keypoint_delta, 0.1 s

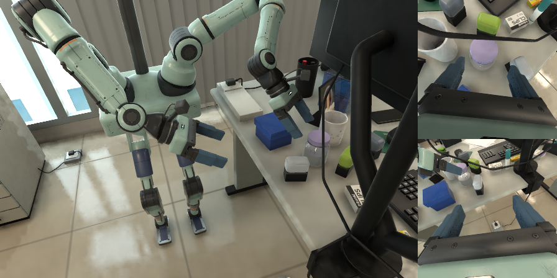R -5 440 510, 88 47 1, 1 0 -100, 94. L 247 496 655, 53 76 -38, -59 0 -81, 84. Camera 619, -5 63 78, 100 7 0

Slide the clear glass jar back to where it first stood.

R500500500 L468460499467513504487512488
